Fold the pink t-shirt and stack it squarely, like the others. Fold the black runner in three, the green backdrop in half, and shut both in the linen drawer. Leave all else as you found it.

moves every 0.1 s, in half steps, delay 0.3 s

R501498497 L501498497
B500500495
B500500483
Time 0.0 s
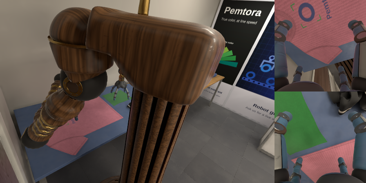C528 R479696586500600500458500409195t500390679i609500679m500609679r391500679e559566552 L387679463500600500542500591196t500610679i610500679m500390679r390500679e404633362

B500500466
B500500452
B500500441
B500500435
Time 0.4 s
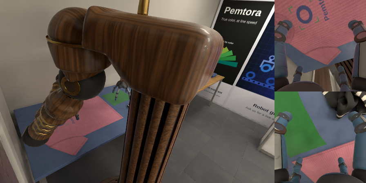C528 R489696588500600500453500412195t500390679i609500679m500609679r391500679e567566549 L391679469500600500547500588196t500610679i610500679m500390679r390500679e403633368

B500500433
B500500437
B500500445
B500500458
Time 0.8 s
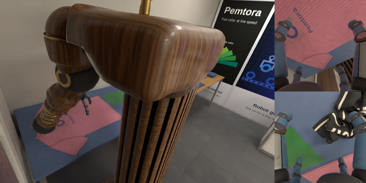C528 R524696589500600500439500421195t500390679i609500679m500609679r391500679e589566540 L407679488500600500561500579196t500610679i610500679m500390679r390500679e402633384

B500500473
hold
hold
R499498496500500500500 B500500500
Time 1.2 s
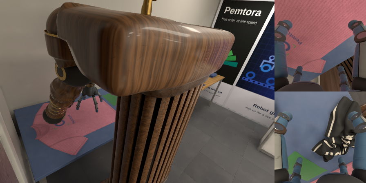C528 R555696585499600500427499431195t500390679i609500679m500609679r391500679e616566523 L424679503500600500573500569196t500610679i610500679m500390679r390500679e403633404

Ri503500499r497500499
Ri513500494r487500494
Ri523500489r477500489
Ri526500486r474500486
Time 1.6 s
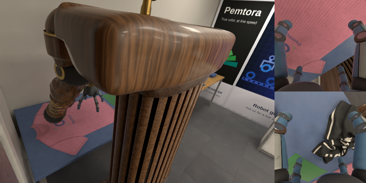C528 R555696584499600500427499432195t500390679i609500679m500609679r391500679e617566523 L424679504500600500573500569196t500610679i610500679m500390679r390500679e403633404

R499496498i522500486r478500486
Ri515500488r485500488
hold
hold
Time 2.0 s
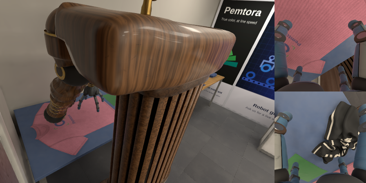C528 R556696584499600500427499432195t500390679i634500667m500609679r366500667e617566523 L425679504500600500573500568196t500610679i610500679m500390679r390500679e403633404

hold
R506494494500504500500
R514490491502510499500
R525484487503516501500
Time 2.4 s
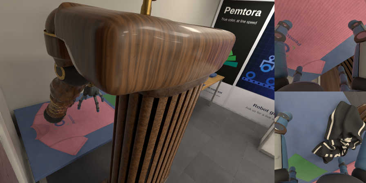C528 R556696585499600500427499432195t500390679i645500658m500609679r355500658e617566523 L424679504500600500573500569196t500610679i610500679m500390679r390500679e403633404

R532480482503522501500
R537476478503526501500
R541474477503528501500
R544474476501530504500
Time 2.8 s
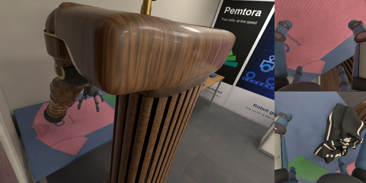C528 R561693582499600501420500441195t500390679i646500657m500609679r354500657e622564519 L424679504500600500573500569196t500610679i610500679m500390679r390500679e403633404

R544474476501530504500e532484465
R545474477503530501500
R543474478503530501500
R542474476503530501500
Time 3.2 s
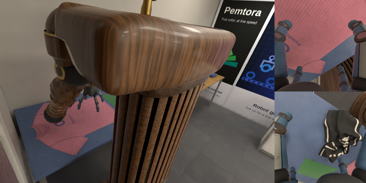C528 R569689578498600503409499458195t500390679i646500657m500609679r354500657e628562512 L424679504500600500573500569196t500610679i610500679m500390679r390500679e403633404

R544474476503530501500e523472470
R544474476501530502500e515454484
R543474478501530502500e510438492
R543474478503530501500e506428498
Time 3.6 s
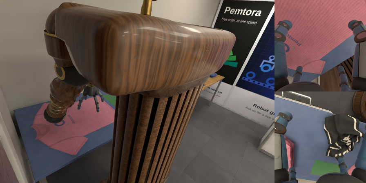C528 R578683574498600506402499480195t500390679i646500657m500609679r354500657e636558502 L424679504500600500573500569196t500610679i610500679m500390679r390500679e403633404

R543472478503530501500e500424500
R542472476501528504500e497426499
R544472476503528503500e495428498
R544472476503530501500e490432501
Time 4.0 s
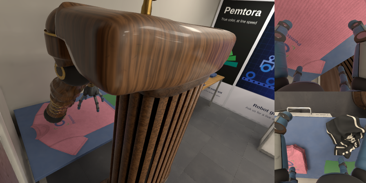C528 R588678570499600508400498503195t500390679i646500657m500609679r354500657e639545499 L424679504500600500573500569196t500610679i610500679m500390679r390500679e403633404

R544474476501530502500e488438502
R542474476501530502500e490444497
R542474476503530501500e490448495
R539476479503526501500e490454495
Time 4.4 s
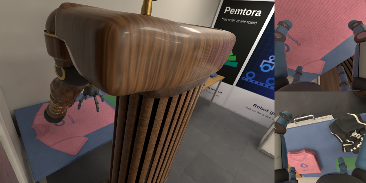C528 R598672565499599510404496526195t500390679i646500657m500609679r354500657e638528498 L424679504500600500573500569196t500610679i610500679m500390679r390500679e403633404

R534478482501522502500e490462497
R524484485501516502500e492474501
R517490488500512500500e494486502
R508494493e497496503
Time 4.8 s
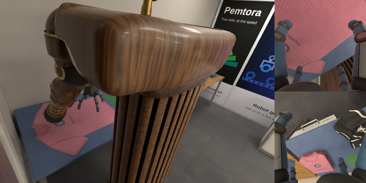C528 R607667561500599512411494546195t500390679i646500657m500609679r354500657e636515496 L424679504500600500573500569196t500610679i610500679m500390679r390500679e403633404

Re499502503
hold
hold
hold
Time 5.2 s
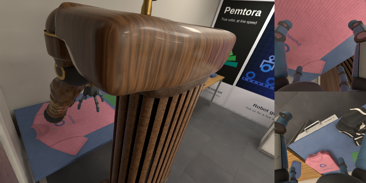C528 R610666560501599512415494553195t500390679i646500657m500609679r354500657e635511495 L424679504500600500573500569196t500610679i610500679m500390679r390500679e403633404

hold
R501496496
R500496494
hold
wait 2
